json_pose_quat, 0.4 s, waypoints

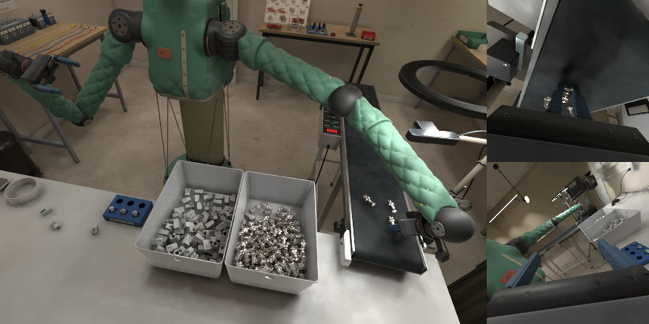R 526 -211 391, -1 100 -7, 92 -2 -39, 110. L 632 957 100, -47 -17 -87, 34 -94 0, 17. Base. Camera 1195 531 822, -70 -13 -70, -22 97 5
{"right": {"position": [0.526, -0.211, 0.391], "rotation": [0.569, -0.608, -0.408, -0.375], "gripper": 0.110}, "left": {"position": [0.632, 0.957, 0.100], "rotation": [0.044, 0.952, 0.165, -0.253], "gripper": 0.017}, "base": [0.000, 0.000, 0.000]}

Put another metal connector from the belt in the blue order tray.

{"right": {"position": [0.527, -0.210, 0.391], "rotation": [0.569, -0.607, -0.408, -0.375]}, "left": {"position": [0.631, 0.956, 0.108], "rotation": [0.041, 0.953, 0.161, -0.254], "gripper": 0.000}}
